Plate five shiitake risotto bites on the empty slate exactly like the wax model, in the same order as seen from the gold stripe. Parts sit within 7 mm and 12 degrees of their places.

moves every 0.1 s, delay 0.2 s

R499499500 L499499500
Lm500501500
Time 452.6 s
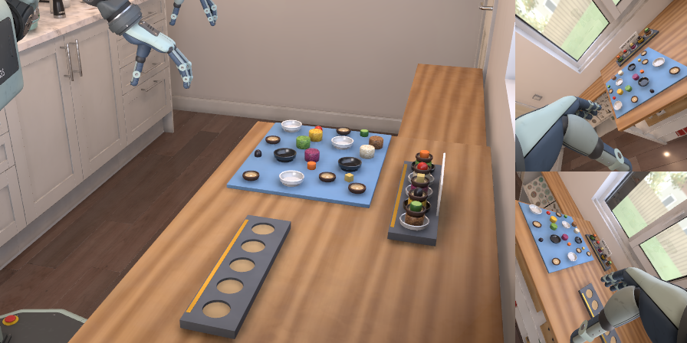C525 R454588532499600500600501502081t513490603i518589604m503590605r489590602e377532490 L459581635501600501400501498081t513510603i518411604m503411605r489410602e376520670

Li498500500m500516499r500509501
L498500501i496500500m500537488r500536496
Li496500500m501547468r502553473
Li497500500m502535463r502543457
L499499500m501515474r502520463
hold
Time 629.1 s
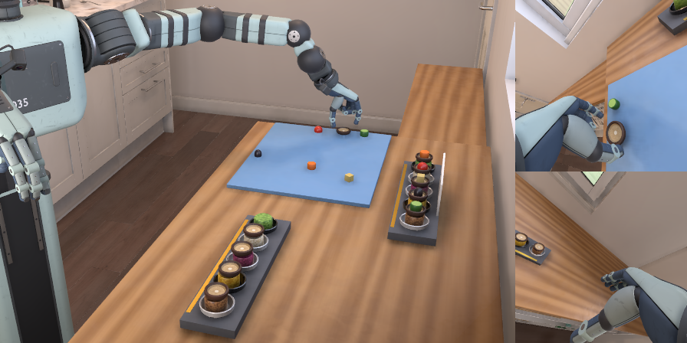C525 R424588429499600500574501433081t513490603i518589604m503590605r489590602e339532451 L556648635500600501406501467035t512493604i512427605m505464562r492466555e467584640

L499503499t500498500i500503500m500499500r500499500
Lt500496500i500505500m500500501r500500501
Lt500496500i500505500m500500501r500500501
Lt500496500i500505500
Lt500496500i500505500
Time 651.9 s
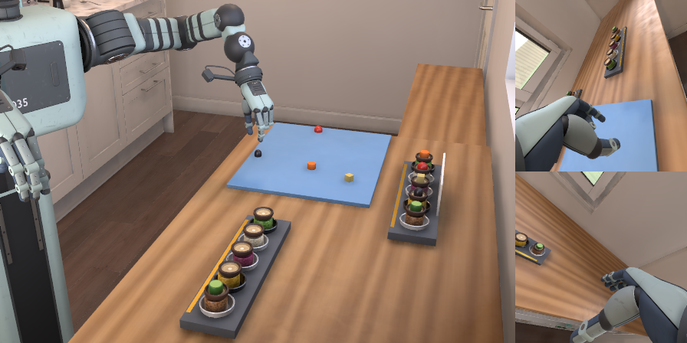C525 R424588429499600500574501433081t513490603i518589604m503590605r489590602e339532451 L499633581501600499450501587021t513484605i513437605m505464562r492466555e447593652

L502520523
L501519514
L500514508
L499509505500499499500
L498506502
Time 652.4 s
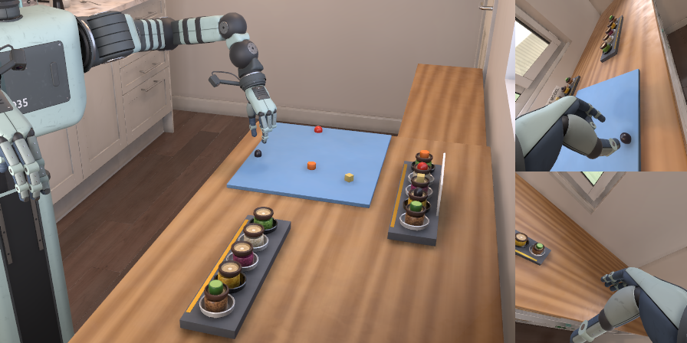C525 R424588429499600500574501433081t513490603i518589604m503590605r489590602e339532451 L500643597500600499449501586021t513484605i513437605m505464562r492466555e436595656

hold
L499500500
hold
hold
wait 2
L498499499
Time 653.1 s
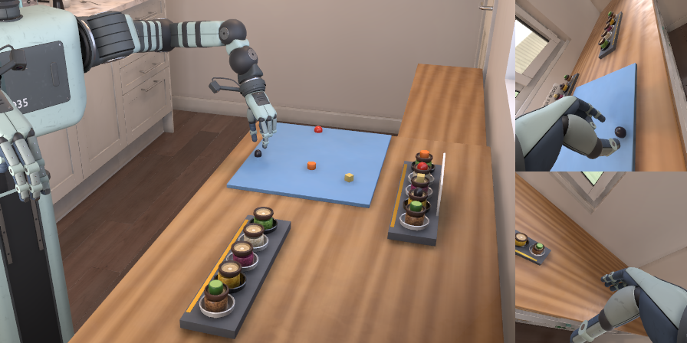C525 R424588429499600500574501433081t513490603i518589604m503590605r489590602e339532451 L500646598501600499449501586021t513484605i513437605m505464562r492466555e435595656

L497499498
hold
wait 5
L498505501t500497500i500503500
L498511502t500494499r500500499
L498513502t500497500i500501500r499500500
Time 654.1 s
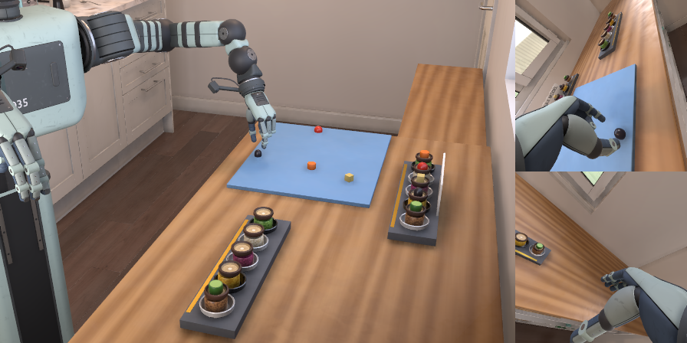C525 R424588429499600500574501433081t513490603i518589604m503590605r489590602e339532451 L500646598501600499449501586021t513484605i513437605m505464562r492466555e435595656

L498512501t500498500i500503500r500500501
L499507500500500500500t500496500i500504500r500500501
L499503500t500495500i500505500
L499501500t500495500i500505500
L499500500t500496500i500505500
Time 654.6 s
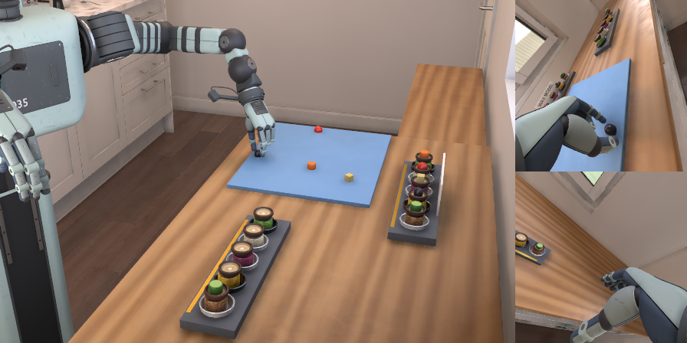C525 R424588429499600500574501433081t513490603i518589604m503590605r489590602e339532451 L500652598501600499449501586015t513479605i513442605m505464562r492466556e434597656

Lt500496500i500505500
Lt500496500i501505500
Lt500498499i500502499r500500499
Lt500496498i500504498m500500498r500500498
Lr500500497
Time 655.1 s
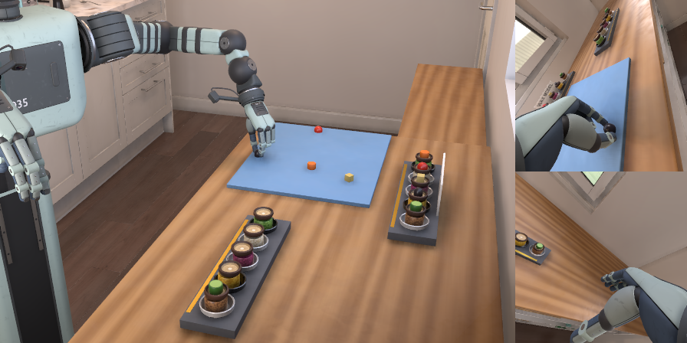C525 R424588429499600500574501433081t513490603i518589604m503590605r489590602e339532451 L500652598501600499449501586006t513474605i513447606m505464562r492466556e434597656

Lt500494499i501505499m500500497
L499498500m500500497r500500498
L499492500
L499484499
L498474497m500500499r500499499
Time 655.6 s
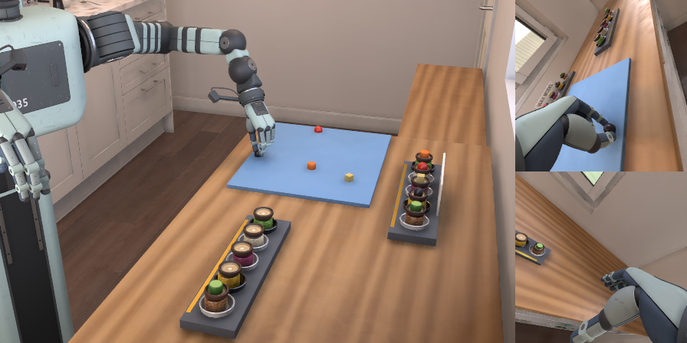C525 R424588429499600500574501433081t513490603i518589604m503590605r489590602e339532451 L500652598501600500449501586005t513473604i513448605m506463559r492466553e434597656

L498467492
L497466479
L496469465
L495478454
L495488448
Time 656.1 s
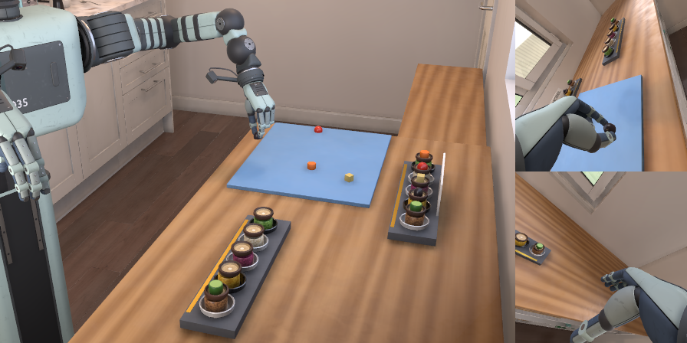C525 R424588429499600500574501433081t513490603i518589604m503590605r489590602e339532451 L499637592501600499449501586005t513473605i513448605m506463558r492465551e437593656

L495495447
L494498447
L493499446
L494500446
L494500447
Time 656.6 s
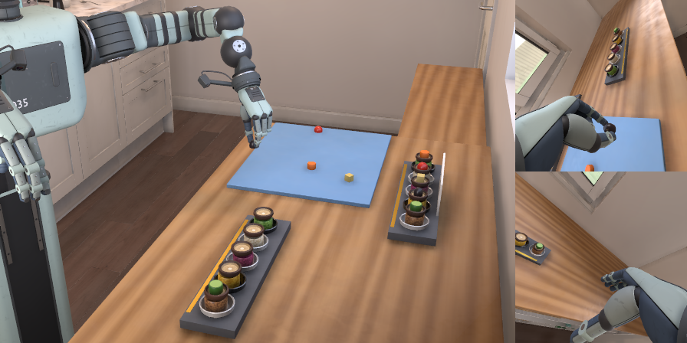C525 R424588429499600500574501433081t513490603i518589604m503590605r489590602e339532451 L497632563501600500449501586005t513473605i513448605m506463557r492465551e458586647

L494499447
L494499447
L494500447
L495499447500500500500
L495499447
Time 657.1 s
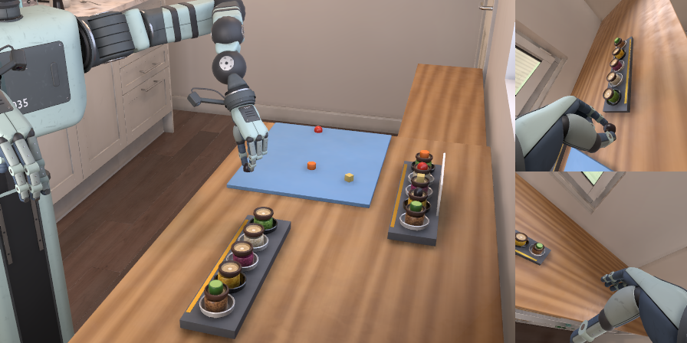C525 R424588429499600500574501433081t513490603i518589604m503590605r489590602e339532451 L495632534501600500449501586005t513473605i513448605m506463557r492465551e479574625

L494500447
L494499447
L495499448e504497445
L495499447
L495500447
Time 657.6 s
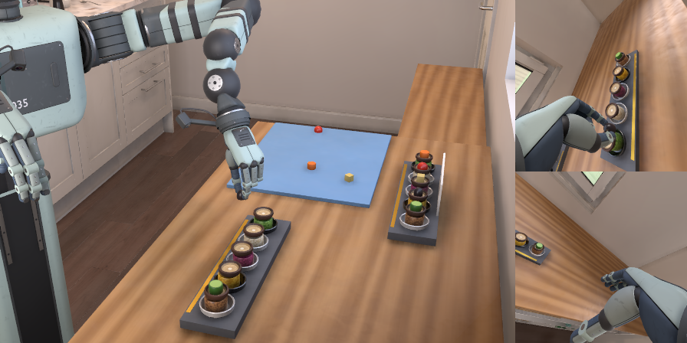C525 R424588429499600500574501433081t513490603i518589604m503590605r489590602e339532451 L493632504501600500449500586005t513473605i513448605m506463557r492465551e489566593

L495500448t501496499
L495501452
L495503457
L496505465
L497505471
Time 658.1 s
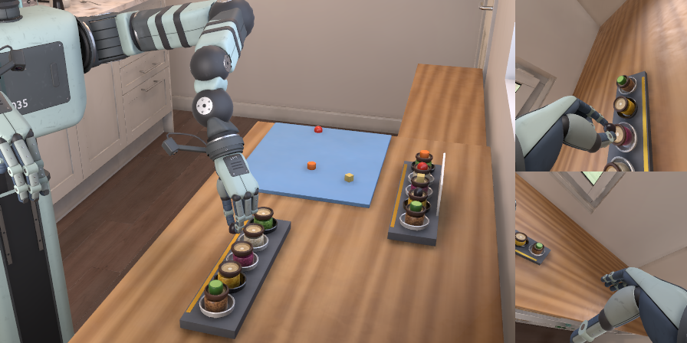C525 R424588429499600500574501433081t513490603i518589604m503590605r489590602e339532451 L491633476501600500449500586005t513473605i513448605m506463557r492465551e486565564

L498506479e492512480
L499507487e495512487
L500506493e496507492
L499503496e496502494
hold
